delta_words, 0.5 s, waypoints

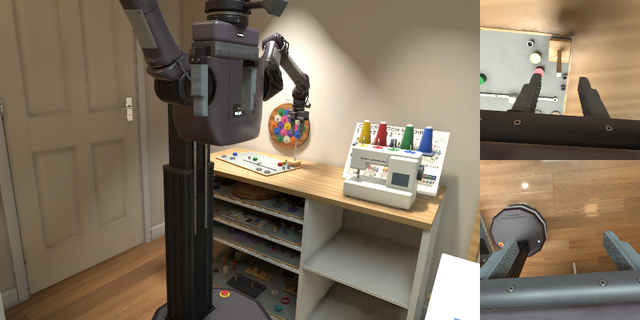R -21 50 537, 0 100 0, -59 0 -81, 110. L 313 297 1741, 0 100 0, 64 0 -77, 47. Base. Camera 1251, 1 25 97, 100 -3 0

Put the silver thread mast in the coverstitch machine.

R right 0 tipaway 0 L left 1 down 51 away 1 tipaway 0 close 3 B500500500
